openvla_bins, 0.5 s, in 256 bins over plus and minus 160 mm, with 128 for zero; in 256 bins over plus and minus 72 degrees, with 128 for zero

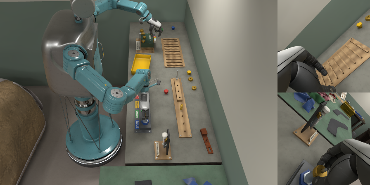R 36 121 1359, 1 71 70, -4 70 -71, 22, tips 15 28 125, 24 65 126, 6 64 125. L 122 -415 1785, 1 70 71, -100 1 0, 16, tips 15 -25 125, 15 -69 126, 6 -43 74. Base. Camera 1139, -1 -71 -71

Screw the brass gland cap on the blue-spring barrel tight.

128 127 128 128 104 104 77 127 116 130 128 136 130 128 135 130 128 128 128 128 128 128 44 128 128 128 128 128 128 128 128 128 128 128 128
